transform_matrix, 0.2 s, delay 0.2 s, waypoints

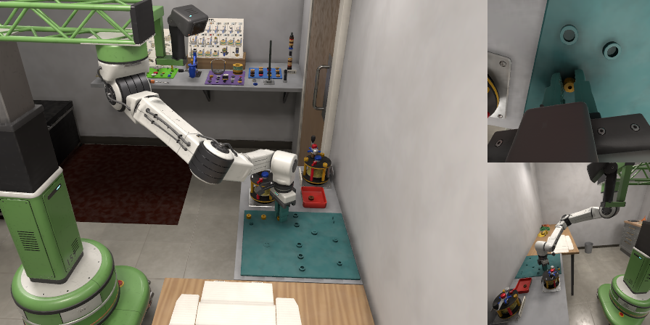R 819 34 22, 0 0 -100, 56 -83 0, 18. Base. Camera 784 -1064 897, -8 86 -51, 100 10 1
matrix: 0.832 0.555 0.003 0.819 0.555 -0.832 -0.003 0.034 0.001 0.004 -1.000 0.022; gripper: 0.018
base: 0.000 0.000 0.000

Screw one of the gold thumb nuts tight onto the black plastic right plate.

matrix: 0.827 0.562 -0.003 0.819 0.562 -0.827 -0.007 0.034 -0.006 0.004 -1.000 0.072; gripper: 0.000
